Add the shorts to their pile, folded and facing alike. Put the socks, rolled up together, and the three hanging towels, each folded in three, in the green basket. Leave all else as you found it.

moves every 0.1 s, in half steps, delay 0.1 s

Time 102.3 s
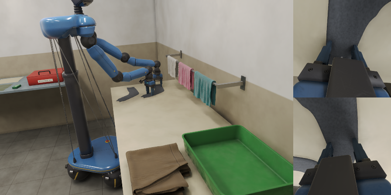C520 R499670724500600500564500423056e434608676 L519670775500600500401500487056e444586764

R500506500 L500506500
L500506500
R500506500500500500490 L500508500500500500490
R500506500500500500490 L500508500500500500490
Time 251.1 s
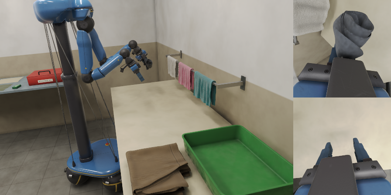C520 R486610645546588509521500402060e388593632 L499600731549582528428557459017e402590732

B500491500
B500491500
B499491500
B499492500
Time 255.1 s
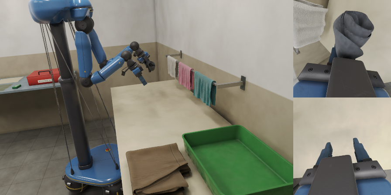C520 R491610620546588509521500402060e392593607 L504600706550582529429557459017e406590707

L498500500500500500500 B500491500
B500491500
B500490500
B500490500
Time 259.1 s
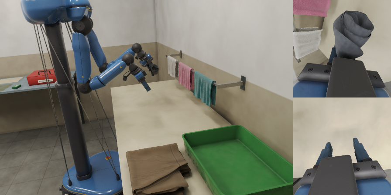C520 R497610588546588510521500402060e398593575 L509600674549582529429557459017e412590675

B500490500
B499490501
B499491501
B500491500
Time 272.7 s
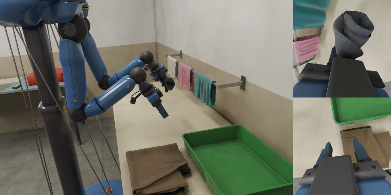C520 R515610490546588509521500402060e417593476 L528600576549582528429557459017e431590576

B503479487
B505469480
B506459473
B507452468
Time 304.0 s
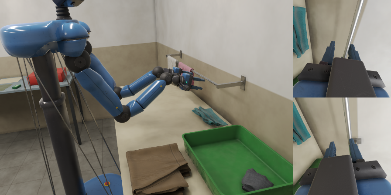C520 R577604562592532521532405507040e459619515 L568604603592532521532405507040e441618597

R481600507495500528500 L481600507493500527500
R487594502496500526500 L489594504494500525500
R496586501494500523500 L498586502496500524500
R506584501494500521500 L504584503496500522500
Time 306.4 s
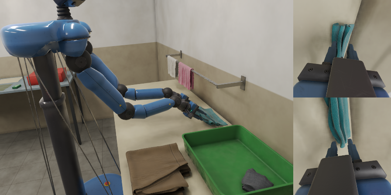C520 R584657564581556518555417512032e466614518 L576658608580557518555418513032e451612599

L504506501
hold
hold
hold
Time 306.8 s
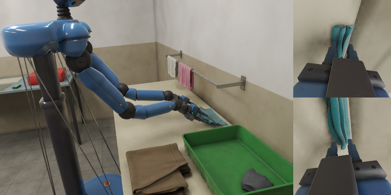C520 R585658564582554518553416512032e466614518 L578660609582555518553416512032e451612599

hold
hold
L500500500
R498498500
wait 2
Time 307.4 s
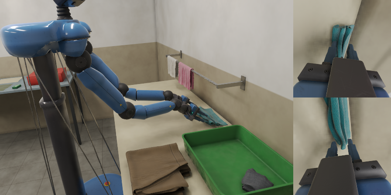C520 R585658564582555518553416512032e466614518 L578660609582555518553416512032e451612599

hold
R512506502
R521512506
R525512506
R523510506
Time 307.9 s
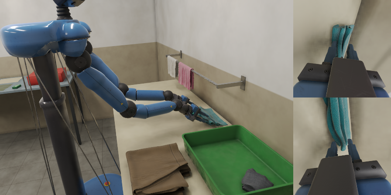C520 R588660565582555518553416512032e471611520 L578660609582555518553416512032e451612599

R523506506
R521502506
R520502503
R520502503
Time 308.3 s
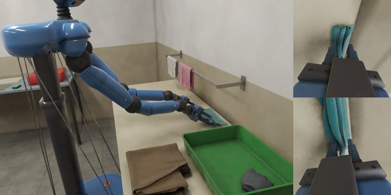C520 R593661566582554518553416512032e477605522 L578660609582555518553416512032e451612599

R520502503
R518500503
hold
R502498500
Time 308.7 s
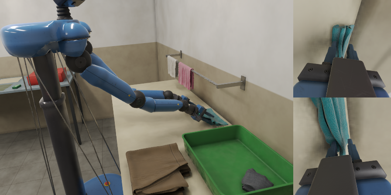C520 R597662567582554518553416512032e482600524 L578660609582555518553416512032e451612599

hold
hold
hold
R498504500 L508504501
R496508499 L515510505
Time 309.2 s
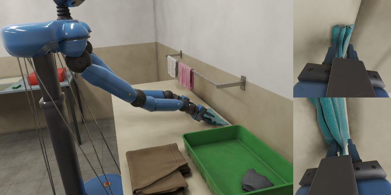C520 R597662567582554518553416512032e482600524 L578660609582555518553416512032e452611599

R494510499 L517510505502498500500
R494510499 L515510505
L510506502
hold
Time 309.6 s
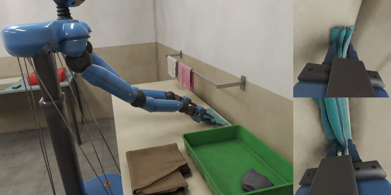C520 R596664567582554518553416512031e482600524 L581663610582555519553416512032e457607599

hold
hold
R500502500
L500502500
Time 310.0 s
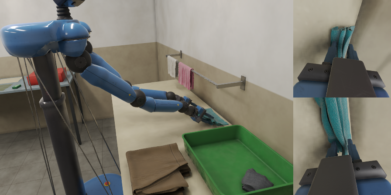C520 R596664567582554518553416512031e482600524 L582663610582555519553416512032e457607599

R500504500
L500502500
hold
L500502500
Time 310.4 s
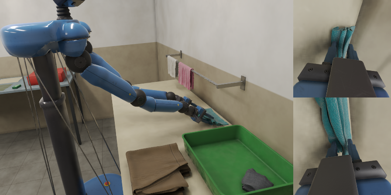C520 R596664567582554518553416512031e482599524 L581663610582555519553416512032e457607599

L500502500
L500502500
R496502499 L498502500
R492502497 L492502499
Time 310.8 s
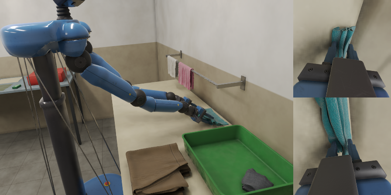C520 R596664567582554518553416512031e482600524 L581664610582555519553416512032e457607599

R485504495 L485502495
R477502494 L477502494
R467502492 L469502493
R459504491 L461502491
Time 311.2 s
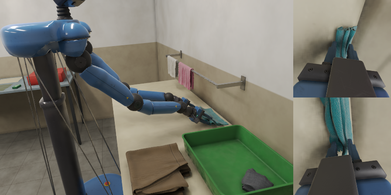C520 R591664566582554518553416512031e475607521 L576664608582555519553416512032e451612599

R453504490 L455500490
R447504489 L451502489
R443504488 L447504487
R442504486 L446502486
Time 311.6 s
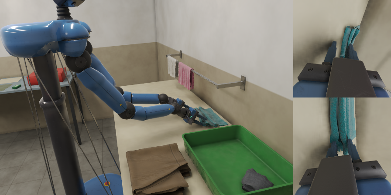C520 R580664563582554518553416512031e463616516 L566665606582555519553416512032e439619598

R440504485 L443502488
R440504485 L443502488
R442504486 L444502486
R442504486 L446502486
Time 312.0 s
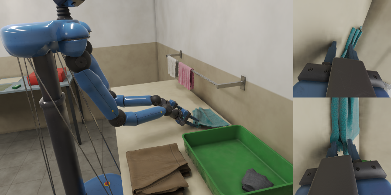C520 R568664560582554518553416511031e450623511 L553665603582555519553416512032e426625598

R442504486 L445502488
R444506486 L445502488
R447504489 L449502489
R449504489 L453502490
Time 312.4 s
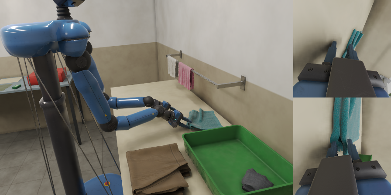C520 R556664558582554518553416512031e439626506 L541665601582554519553416512032e414627599

R457504491 L461504491
R465504492 L467504492
R475506494 L475502494
R483506495 L485502495
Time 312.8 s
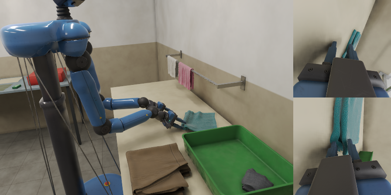C520 R548664556582554518553416512031e433628502 L534665599582554519553416512032e407628599

R490504496 L492502499
hold
hold
R498504500
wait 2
R496478499499504508503 L520474503499506506503
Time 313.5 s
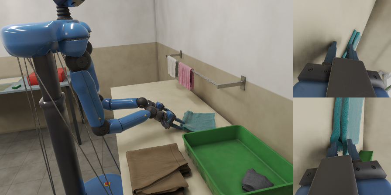C520 R547664556582554518553416512031e432628502 L533665599582554519553416512031e406629599

R496454501497508516506 L541448507498510512505
R499446504497510518500 L554440507498512514500
R502456502497512518507 L556454506498514514507
R506472501497514518500 L560472506498514512500
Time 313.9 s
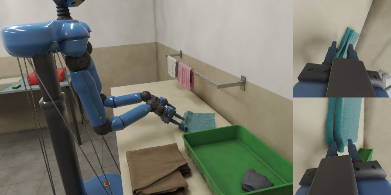C520 R546655556577563512562422509039e436627505 L541655600578561512560421509039e418627599

R514488502499516516500 L562488505498516512500
R530496503500518514500 L569498502500518512500
R548500504500520514504 L575502501500520512504
R562502507500520514500 L577504499500520510500
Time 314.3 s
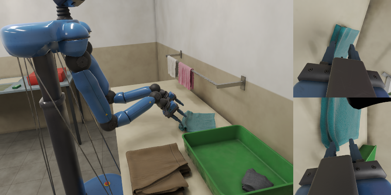C520 R551653557570571502571430501043e447624512 L556653601573568502568427501043e436621600

R568502506500520514500 L576504497500520510500
R564502503500518514500 L568504494500518510500
R559506498502516513500 L560508494501516508500
R552530495502510513500 L550528494
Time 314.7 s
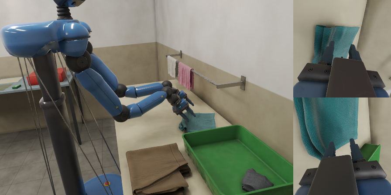C520 R566654558561579493578438491043e464614521 L572655600567574492573432490043e455609602

R544548493500502510500 L542544493
R523536496501500506500 L521534494
R507512497
L496500499500500500500
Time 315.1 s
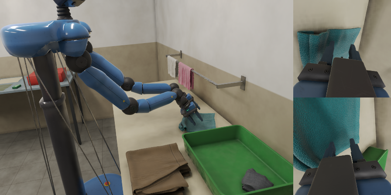C520 R574661556556583492582444487043e471609522 L580662599566574490574433489043e462603602

hold
hold
hold
R502502502 L502500500
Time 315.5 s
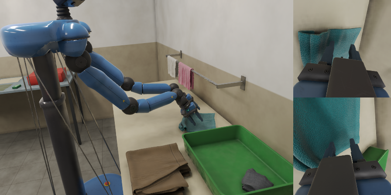C520 R573661556556582492581443488043e471610522 L579661599566574490574433489043e462603602

hold
hold
hold
R497506493 L500504500
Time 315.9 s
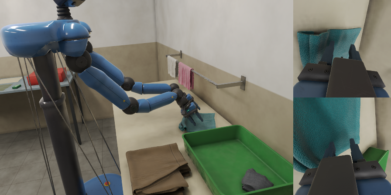C520 R574661557556582492582443488043e471609523 L579661599566574490574433489043e462603602

R496514487500500498500 L502510500
R495516485 L504512499498500500500
R496514489 L504510499
R497508493 L502506500
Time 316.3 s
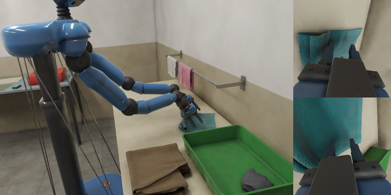C520 R573664554557582492581443488043e469611521 L580663598566574490573433489043e464601602

hold
R498500500
hold
L498500500
hold
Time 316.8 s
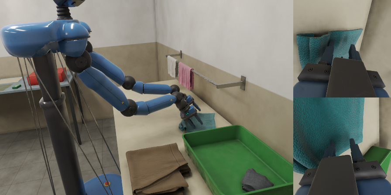C520 R572665554557582492581443488043e469611520 L580664599566574489573433489043e464601602

hold
R498498500
hold
hold
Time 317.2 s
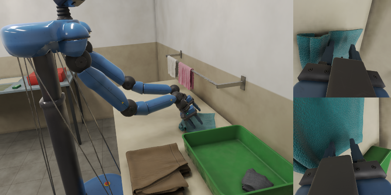C520 R572665554557582492581443488043e469612520 L580664599566574489573433489043e464601602

hold
R502500500 L500500500
R502502500498500500500
R502504500 L502502500
R500506500
R500506500 L500500500502498500500
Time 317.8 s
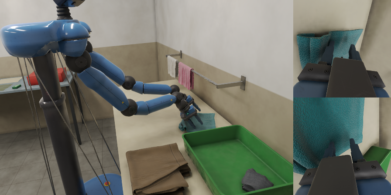C520 R573665554557582491581443488043e469611521 L580664599566574489573433489043e464601602

R500506500 L500502498
R498506500500498500500 L498504500
R494506499500496502500 L492502501500498502500
R488506498501496504503 L484504499501496506500
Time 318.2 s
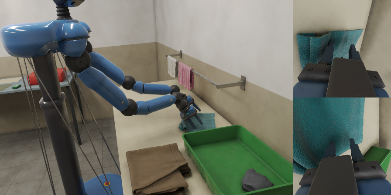C520 R572665554557582492581442489042e469611521 L580665599566574491574433489043e463602602

R483508495501496504503 L474506498501494506500
R477508494501494506503 L468504496501494508500
R471508493500492510503 L462506495500492512500
R469508493500490514500 L458506495502490514500
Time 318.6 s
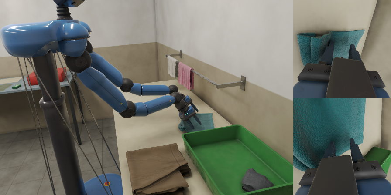C520 R569665553554584495583445492044e466614518 L574665598562578494578437492043e458606601

R469510491500490514500 L456506494502490514500
R469510493500490514500 L456508496501490516500
R467510492499490516500 L454508496501490518500
R469510493499490518500 L454508494499492520500
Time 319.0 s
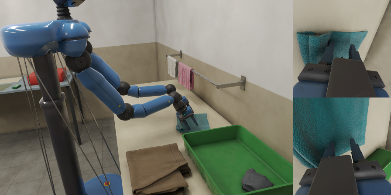C520 R562666552546589499589454498045e464616516 L564666597553585499585447498043e453610599

R468510495499490518500 L456508494499492520500
R468510495499490518500 L456508496501490520500
R468508495499492518500 L456508496500490522500
R468508495499492520500 L454508494498490524500
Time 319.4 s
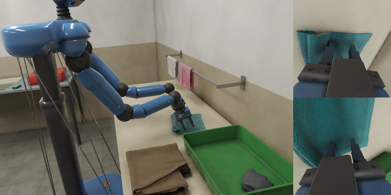C520 R556667551535594501594465505045e464616515 L555667596540591502591460504043e451612598

R468508495499490520500 L454508494498490522500
R467508494499490520500 L454508496498490522500
R467508494499490520500 L452508496496490524500
R466508496497490520500 L452508494496492526500
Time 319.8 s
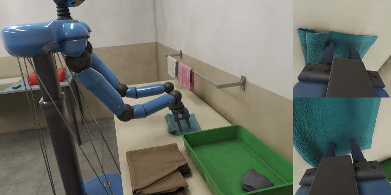C520 R549668550521598502597479512045e465616515 L545668595524597503596475512043e451612598

R468506496497490520500 L454508494496492524500
R470506497497492518500 L460506495496492522500
R476506498498494514500 L468504496497492518500
R482504499498494512500 L474504496498494514500
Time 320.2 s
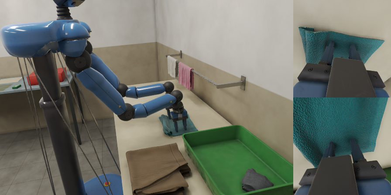C520 R543669549508600501598492519045e466615515 L536669594508600501598492519043e451612598

R484504497498494512500 L478504496498496512500
R488504498499496508500 L484502497498498510500
R494502499499498504497
hold
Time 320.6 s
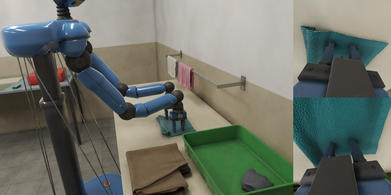C520 R540670549501600500598499522045e467614516 L532669594500600500598500521043e452611598

hold
R500502500500500500509
hold
hold
L500502500
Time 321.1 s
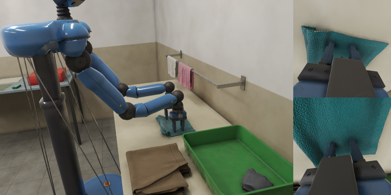C520 R540670549500600500597500522042e467614516 L532669594500600500598500521043e452611598

R500504500 L500504500
R500506500500500500497
L500504500
R500506500 L500506500
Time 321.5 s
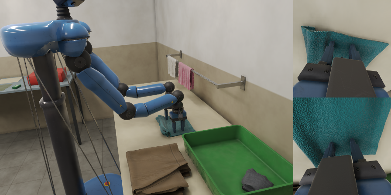C520 R540670549500600500597500523044e467614516 L532670594500600500598500521043e452611598

R500506500500500500496
R500506500500500500492 L500506500500500500490
R500508500
hold
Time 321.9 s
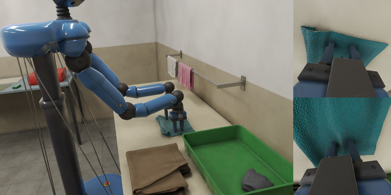C520 R540670549501600500597499523033e467614516 L532670594500600500598500521043e452611598

hold
R500506500 L500508502
hold
R500508500500502500490 L500506500500498502490
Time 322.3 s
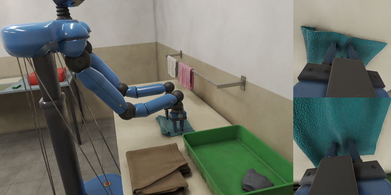C520 R540670549501600500597499523033e467614516 L532670594500600500598500521033e452611598

R500508500500502500490 L500506500500498500490
R500508500500500500490 L500508500500500500500
R500506500
hold
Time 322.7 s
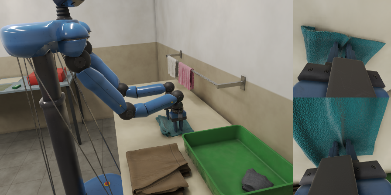C520 R540670549501600500598499522023e467614516 L532670594500600500598500522023e452611598

R500508500 L500506502
R500508500500500500492 L500506502500500500492
hold
R500506500 L500508500
hold
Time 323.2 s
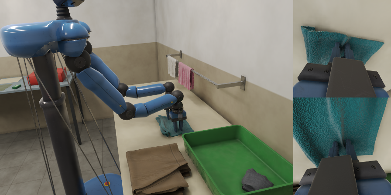C520 R540670549501600500598499522021e467614516 L532670594501600500598499522016e452611598

hold
hold
R500506500500500502492 L500506500500500502492
R500508500500500502492 L500506500500500502492
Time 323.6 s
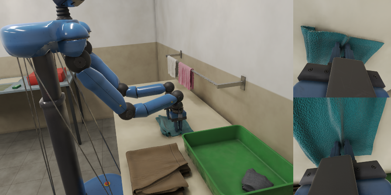C520 R540670549501600500597499522007e467614516 L532670594500600500598500522015e452611598

L500508500500500500492
R500506500 L500508500500500500500
hold
hold
hold
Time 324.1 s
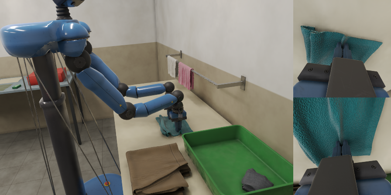C520 R540670549501600500597499522007e467614516 L532670594500600500598500522007e452611598

hold
hold
hold
hold
hold
hold
hold
hold
hold
hold
hold
hold
hold
hold
hold
hold
R500508500
hold
hold
R500506500500500500500
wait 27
R502472498501502496500 L494472501501500496500
R506436499502502488500 L490436500502500488500
R506424499506500479495 L494422499504500478495
R500428498507500473500 L494428499507500473500
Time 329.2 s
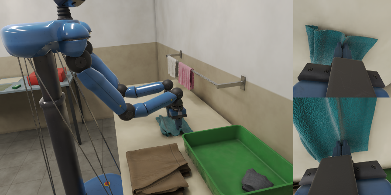C520 R541661549507600501597493521006e464616515 L531661594507600501597493522006e446615597

R498432500507500471500 L496434499507500471500
R500436500507500471500 L500436500507500471500
R504436501505500470500 L504436501507500471500
R504432501505500470500 L506432501507500471500
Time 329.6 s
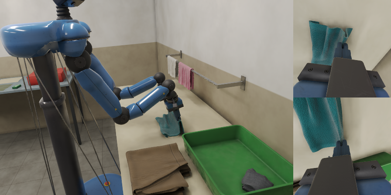C520 R540646549528596507593471521004e457620512 L530646594528596506593471521004e439619596

R506424501507500471500 L508424501507500471500
R506418501507500469500 L506416503507500471500
R506414501507500469500 L506412503507500469500
R506410501507500471500 L508410501507500469500
